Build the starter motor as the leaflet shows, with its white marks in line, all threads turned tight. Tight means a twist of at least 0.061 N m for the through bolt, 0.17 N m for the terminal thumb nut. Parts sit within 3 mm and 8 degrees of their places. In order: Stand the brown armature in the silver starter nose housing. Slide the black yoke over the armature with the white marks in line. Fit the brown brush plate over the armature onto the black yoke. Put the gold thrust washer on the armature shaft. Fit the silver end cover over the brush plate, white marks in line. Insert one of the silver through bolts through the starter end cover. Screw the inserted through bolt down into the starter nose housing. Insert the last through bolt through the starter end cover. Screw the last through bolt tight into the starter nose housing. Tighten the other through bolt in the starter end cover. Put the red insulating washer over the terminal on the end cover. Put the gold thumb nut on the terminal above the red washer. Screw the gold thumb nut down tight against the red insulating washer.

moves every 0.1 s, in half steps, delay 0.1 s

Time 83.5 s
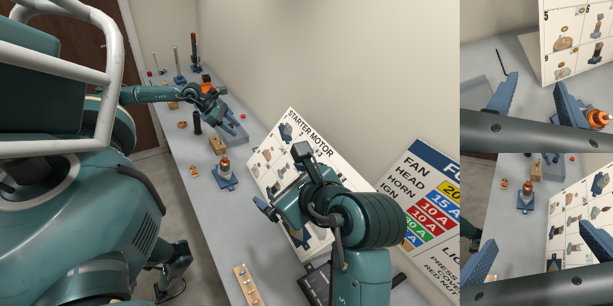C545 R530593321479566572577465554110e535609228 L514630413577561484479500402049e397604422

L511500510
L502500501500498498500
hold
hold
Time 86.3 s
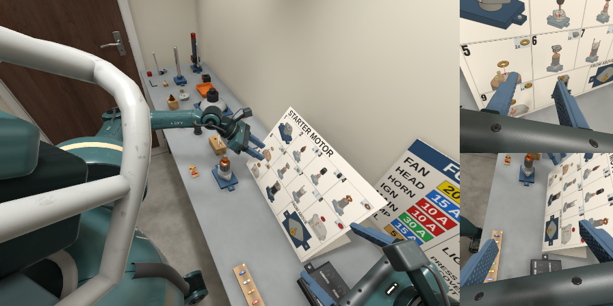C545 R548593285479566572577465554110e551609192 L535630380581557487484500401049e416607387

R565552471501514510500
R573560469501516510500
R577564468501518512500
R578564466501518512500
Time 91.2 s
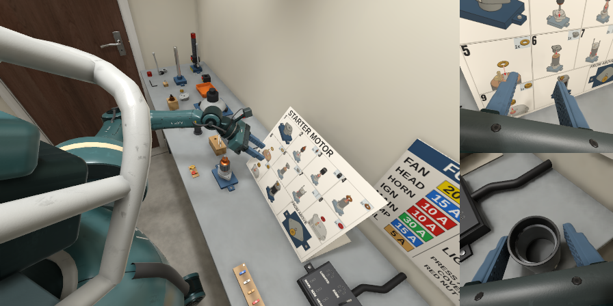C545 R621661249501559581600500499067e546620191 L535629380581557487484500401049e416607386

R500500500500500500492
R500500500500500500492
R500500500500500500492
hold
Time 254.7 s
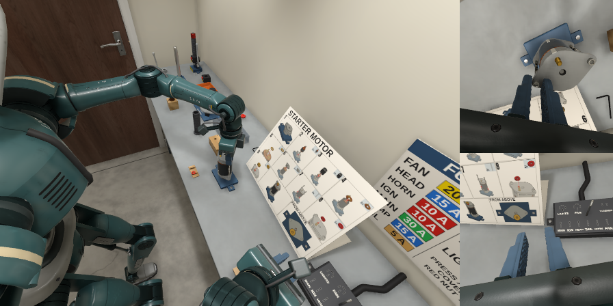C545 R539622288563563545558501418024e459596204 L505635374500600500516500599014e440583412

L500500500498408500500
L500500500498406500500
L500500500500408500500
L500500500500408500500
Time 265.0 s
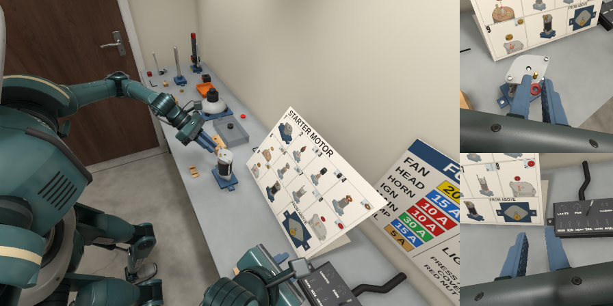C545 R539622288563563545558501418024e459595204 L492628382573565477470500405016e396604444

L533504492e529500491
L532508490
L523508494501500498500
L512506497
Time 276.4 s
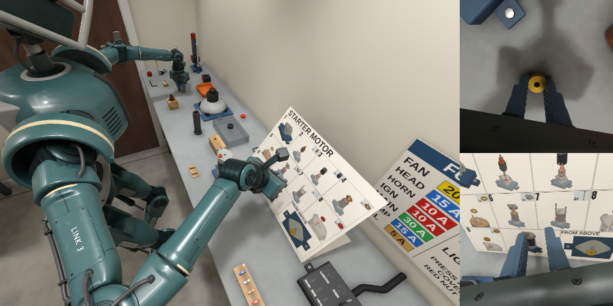C545 R543622346563563545558501418024e463595262 L433668550500600501591500458022e373596507

L505474486500498500500
L514472459500496500500
L523470436500494500500
L528464423500492498500
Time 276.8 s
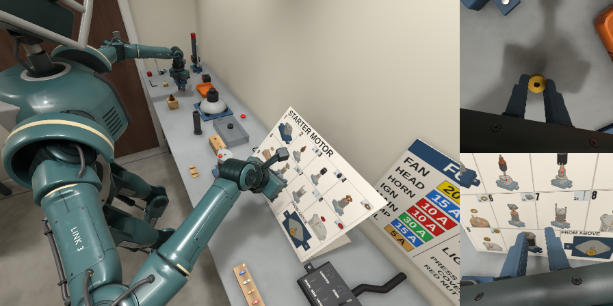C545 R543622346563563545557501418024e463595262 L434662544500600501591501460022e371594507

L532462414498492499500
L531462412498492500500
L533464411498494500500
L533466411498494500500
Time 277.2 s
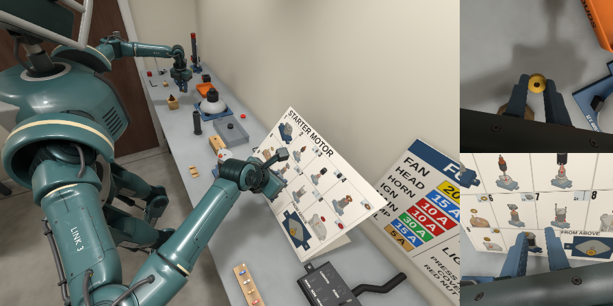C545 R543622346563563545557501418024e463595262 L441654526500600501594501465022e368592507

L533466411498492500500
L531466412498492499500
L531468412498492499500
L533470409498492500500e542500502
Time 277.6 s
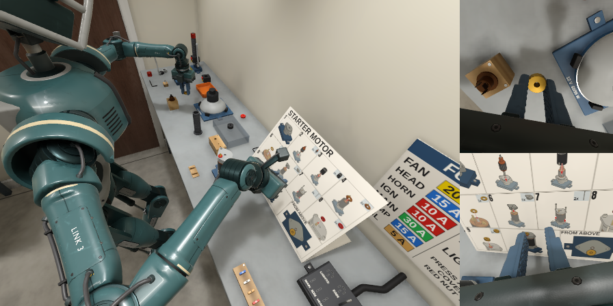C545 R543622346563563545557501418024e463595262 L447647506500600501595500470022e371593508

L533472409500492500500e548502500
L533472409500492500500
L533474409498492500500
L533476409498492500500
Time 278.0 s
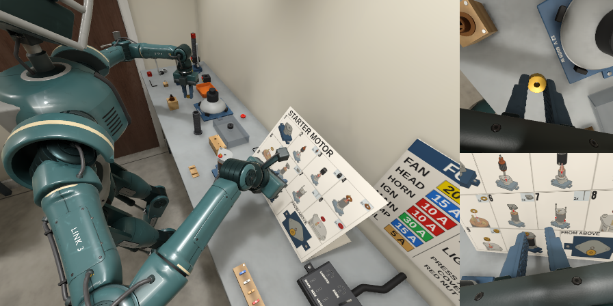C545 R543622346563563545557501418024e463595262 L454640487500600501597500476022e381594508

L532478407498492500500
L532478407500492500500
L532480407500492500500
L532482407498492500500e578500474
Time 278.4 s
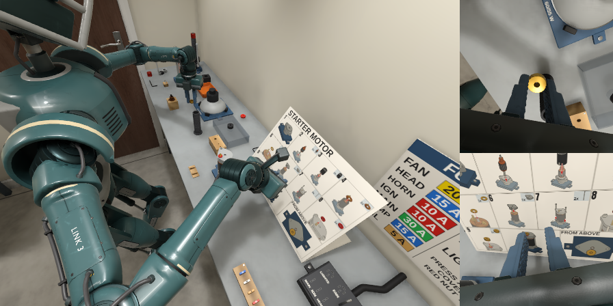C545 R543622346563563545557501418024e463595262 L461635467500600501598501482022e397596505

L532482407498492500500e578482472
L532482407500492498500e577470468
L532484407500492498500e574468465
L533488409500492500500e577478454
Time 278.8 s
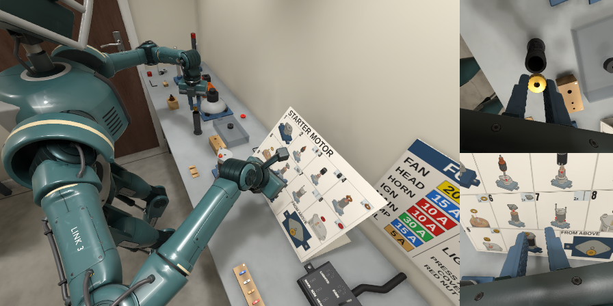C545 R543622346563563545557501418024e463595262 L468632446500600501599500488022e414593498

L532490407498492500500
L532490407498492500500e570482443
L532490407500492500500e565470440
L532492407500492498500e563474432
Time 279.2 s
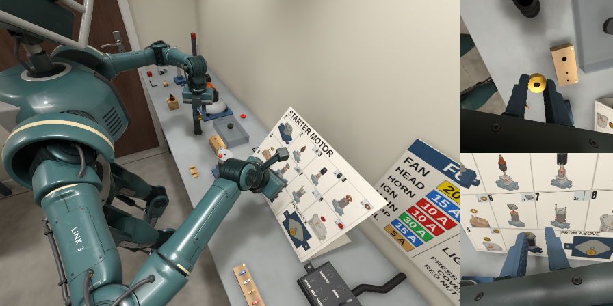C545 R543621346563563545557500418024e463595262 L475629426499600501600501494022e430589487

L534496407500492498500
L534498407500492500500
L532496407500492500500
L532500407500492498500
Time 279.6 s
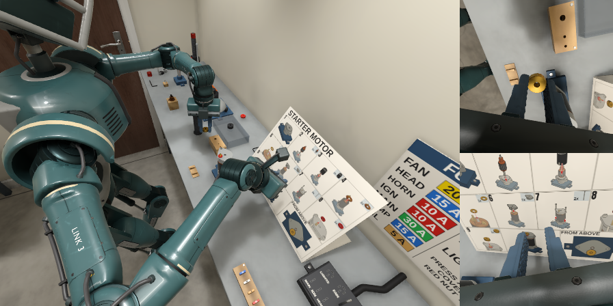C545 R543622346563563545557501418024e463595262 L482628405499600501600501500022e444585471

L532502407500492498500
L532502407500492498500
L528502417500492498500
L524502432500494498500
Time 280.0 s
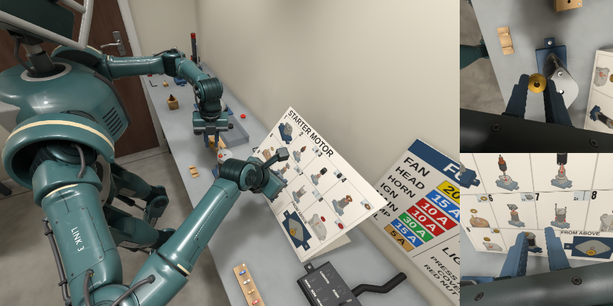C545 R543622346563563545557501418024e463595262 L489629385499600501600501507022e452584451

L516502457498496499500
L508502482
hold
L500500500500500500500
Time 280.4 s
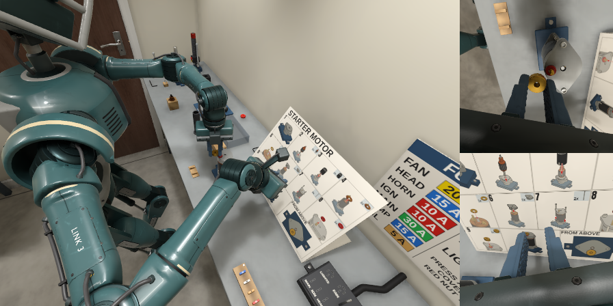C545 R543622346563563545558501418024e463595262 L492629377499600500600501509022e454584441

hold
hold
L513500509
L523502517502500500500
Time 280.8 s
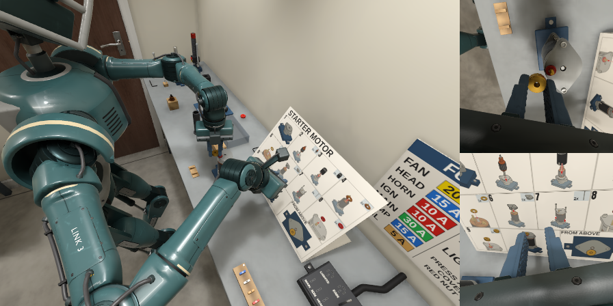C545 R543622346563563545558501418024e463595262 L492629377499600500600501509022e454584441

L523506517
L516506513
L508504506
hold
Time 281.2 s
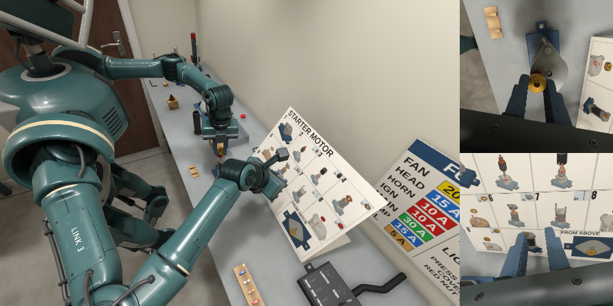C545 R543622346563563545557501418024e463595262 L496630380499600501600500509022e454584441

hold
hold
L500498500
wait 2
L501498498
hold
L500500500
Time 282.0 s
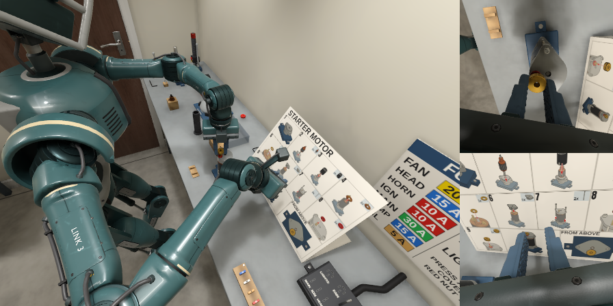C545 R543622346563563545557501418024e463595262 L497630380499600501600500509022e454584441

hold
hold
hold
L498500499
L498504499
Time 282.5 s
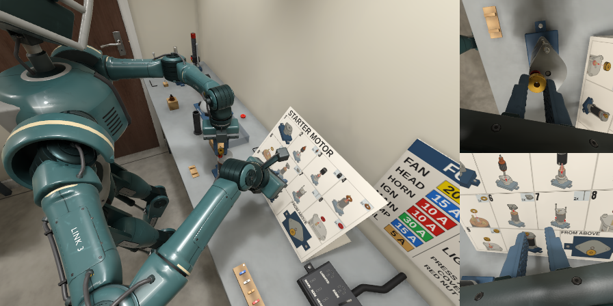C545 R543622346563563545558501418024e463595262 L497630380499600501600500509022e454584441

L500508500
L500508500
L500506500
L500506500
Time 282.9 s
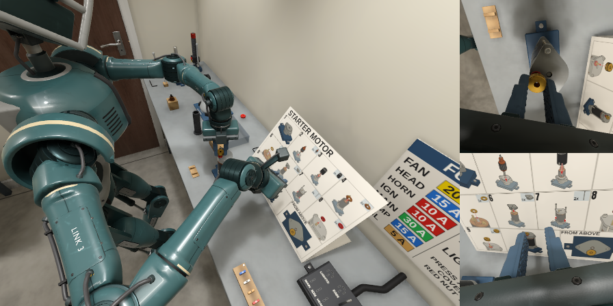C545 R543622346563563545558501418024e463595262 L496631380499600501600500509022e454584441

L500506500
L500506500
L498506500
hold
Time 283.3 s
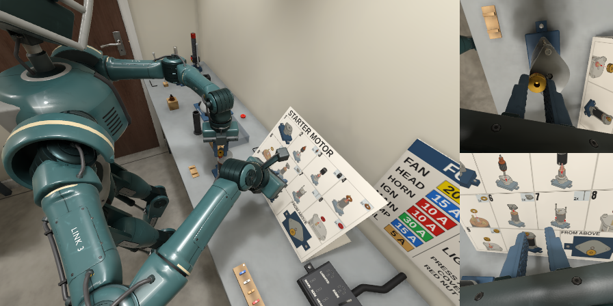C545 R543622346563563545558501418024e463595262 L496633380499600501600501509022e454585441

L500500500
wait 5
L500500500500544500500
L498500500498588500500
L498500500498604499500
L498500500498606500500
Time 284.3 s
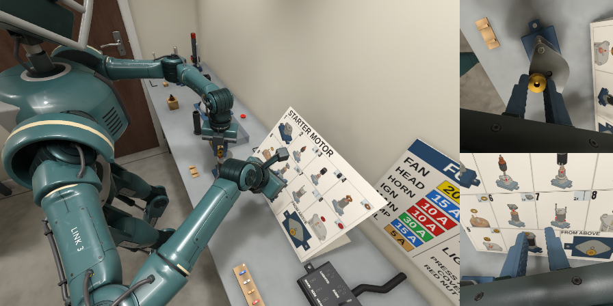C545 R543622346563563545558501418024e463595262 L496633380500600501597501477022e454585441

L499500502500606500500
L499500502500606500500
L500498502500606500500
L500498502500606500500
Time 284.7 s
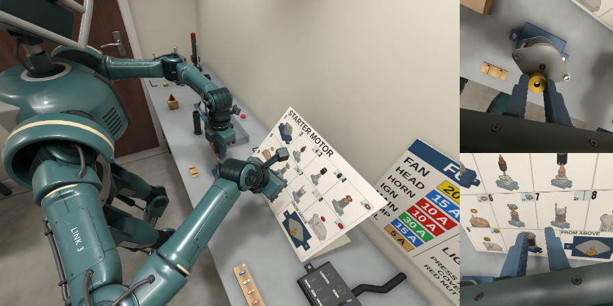C545 R543622346563563545558501418024e463595262 L496633380499600500552500414022e454584442

L500498502500606500500
L500498502500604500500
L502498501500606498500
L502498501500606498500
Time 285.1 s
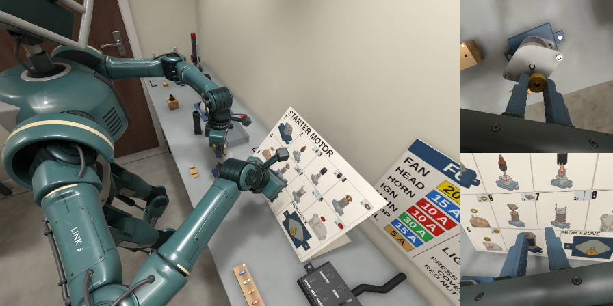C545 R543622346563563545558501418024e463595262 L496633381499600500475499403022e454584443

L502498501502606500500
L502498501502606500500
L504498501500606498500
L504498501500606498500
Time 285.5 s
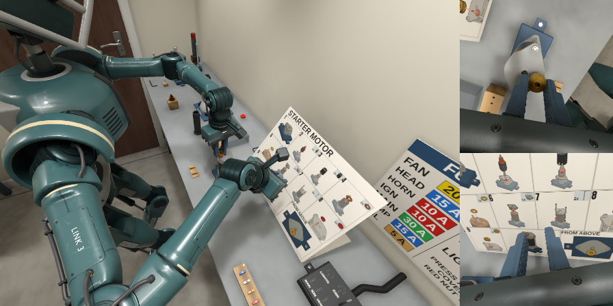C545 R543622346563563545558501418024e463595262 L496633381499600500413499450022e454583443

L504498499501606498500
L504498499501606498500e501504498
L504498499500606498500
L504496499500606500500
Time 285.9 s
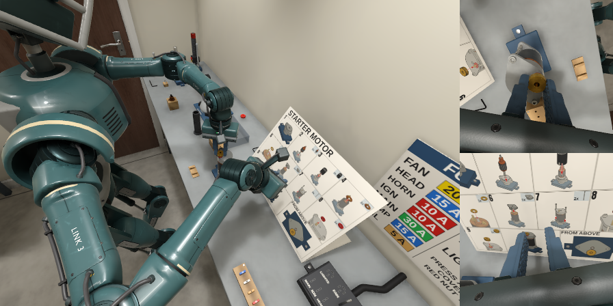C545 R543622346563563545558501418024e463595262 L497633381499600500404500528022e454583443

L501496498500606498500
L501496498500606498500
L501496498502606500500
L501496498502606500500
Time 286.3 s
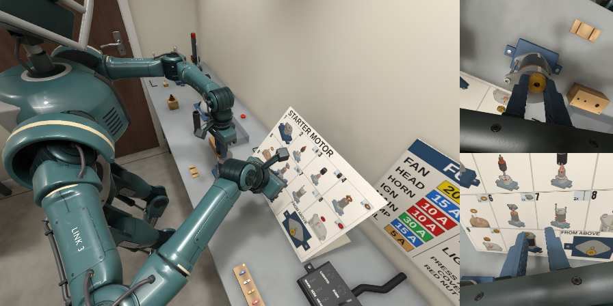C545 R543622346563563545558501418024e463595262 L497633381499600499453500588022e454583442

L501496498500606500500
L500496498500606500500
L500496498501606498500
L500496498501600498500
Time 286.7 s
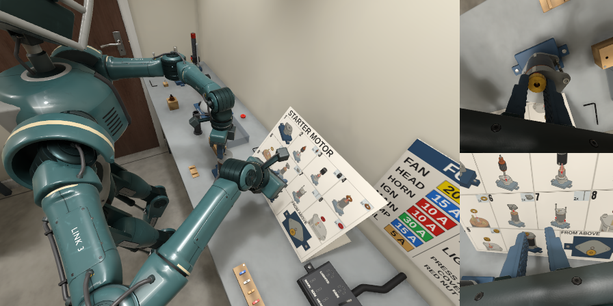C545 R543622346563563545557501418024e463595262 L497633380499600499530501595022e454583442

L500496498500562500500
L500496500500522500500
hold
hold
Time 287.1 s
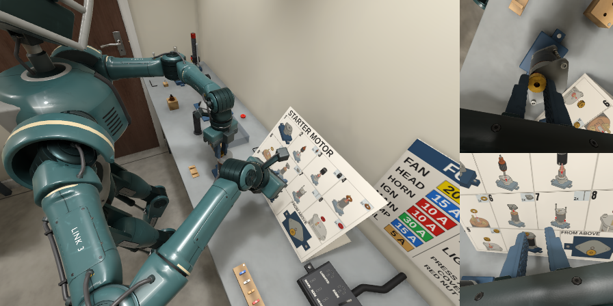C545 R543622346563563545558501418024e463595262 L497633380499600499571501571022e454583442

L500500500
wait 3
L500500500500500500510
L500500500500500500509
hold
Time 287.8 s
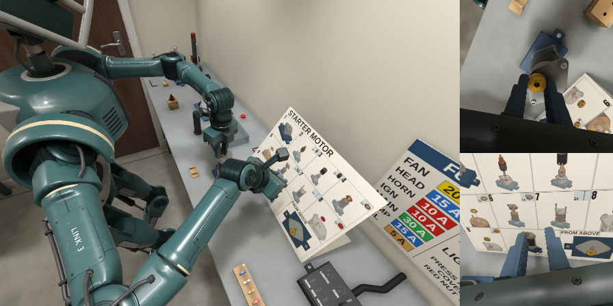C545 R543622346563563545558501418024e463595262 L497633380499600499571501571028e454583442

hold
L500500500500498500500
L499500502500464500500
L497500503500422500500
L497500503500402500500
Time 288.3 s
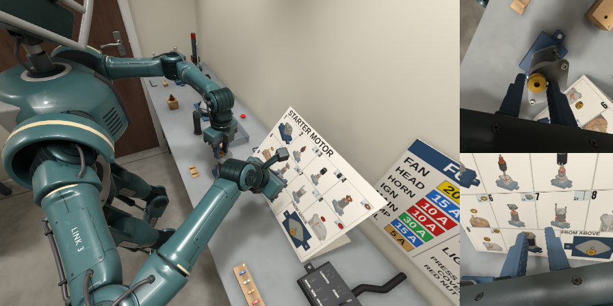C545 R543622346563563545558501418024e463595262 L497633380500600499563501578031e454582442

L499500502500398500500
L500500500500396500500
L500500500500396500500
L500500500498396500500
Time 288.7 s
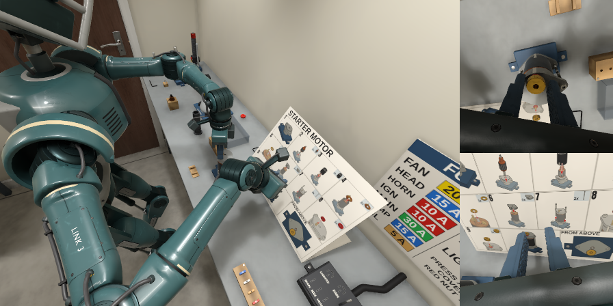C545 R543622346563563545558501418024e463595262 L496633381500600500492500600031e454582442

L500500500498396500500
L500500500500396500500
L500500500500396500500
L500500500498396500500
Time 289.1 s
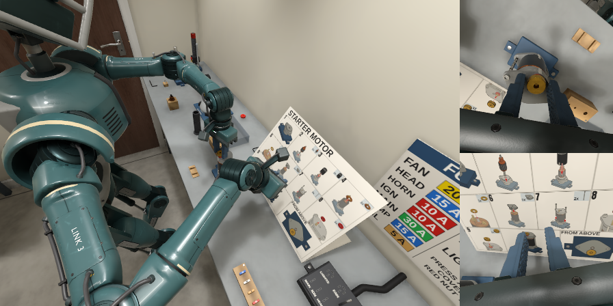C545 R543622346563563545558501418024e463595262 L496633381500600500424500565031e454582442

L500500500498396500500
L500500500500396500500
L500500500500396500500
L500500500500396500500
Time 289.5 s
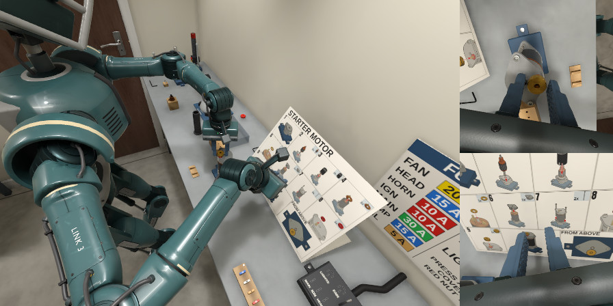C545 R543622346563563545558501418024e463595262 L497633381500600500400500492031e454582443

L500500500500396500500
L500500500500396500500
L500500500498396500500
L500500500498396500500
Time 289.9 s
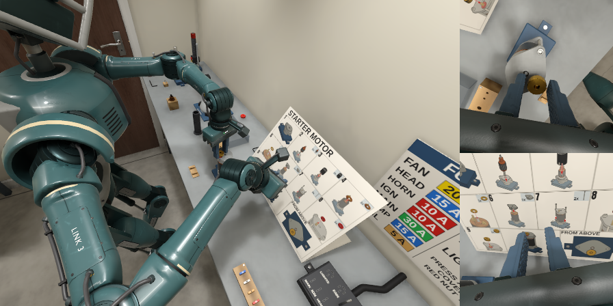C545 R543622346563563545558501418024e463595262 L497633381500600500435500424031e454582442

L500500500500396500500
L500500500500396500500
L500500500500396500500
L500500500500396500500
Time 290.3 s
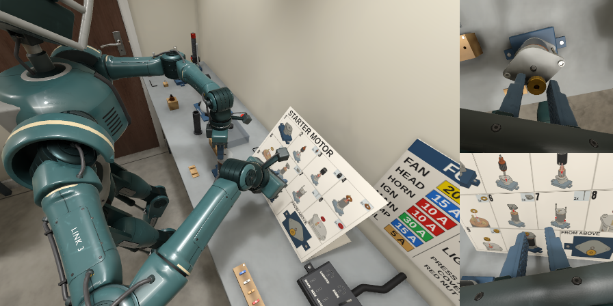C545 R543622346563563545558501418024e463595262 L497633381500600500508500400031e454582443

L500500500500396500500e500510500
L500500500500396500500
L500500500498396500500
L500500498498396500500
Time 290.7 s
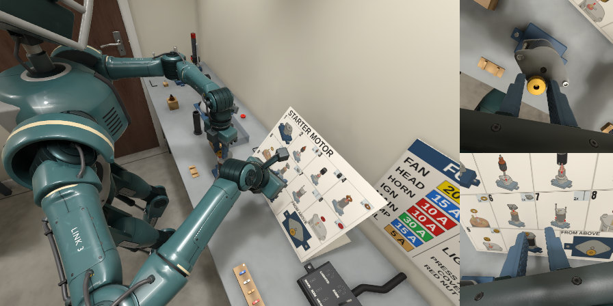C545 R543622346563563545558501418024e463595262 L497633381500600500576500435031e454583442

L500500500500398500500
L500500500500430500500
L500500500500472500500
hold
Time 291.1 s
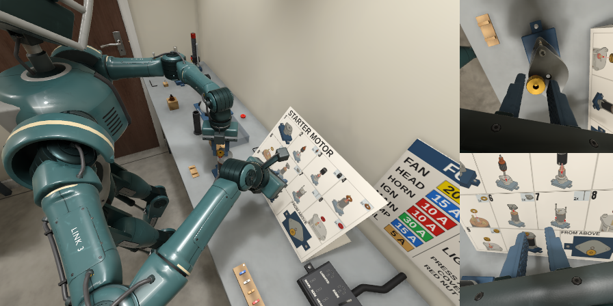C545 R543622346563563545558501418024e463595262 L497633381500600500600500498031e454583442

hold
hold
hold
L500502500
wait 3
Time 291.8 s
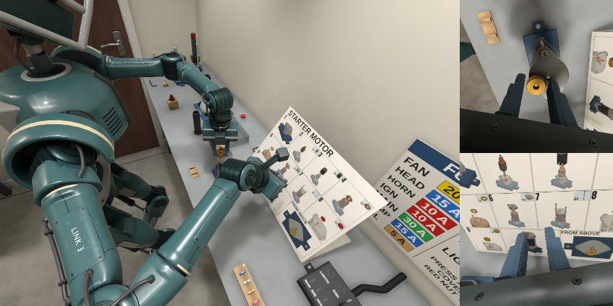C545 R543622346563563545558501418024e463595262 L496633381500600500600500500031e454583442

L500500500500500500494
hold
hold
L500500500500500500494
hold
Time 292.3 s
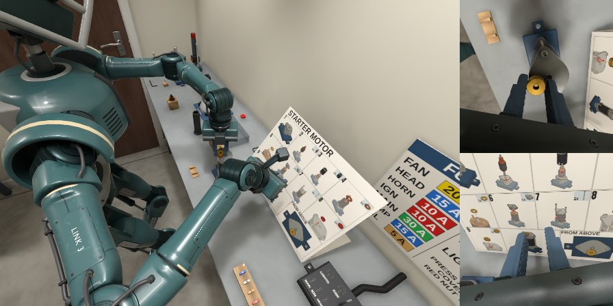C545 R543622346563563545558501418024e463595262 L496633381500600500600500500022e454583442

L500500500500500500494
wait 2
L500500500500516500500
L500500500500556500500
L500500500500590500500
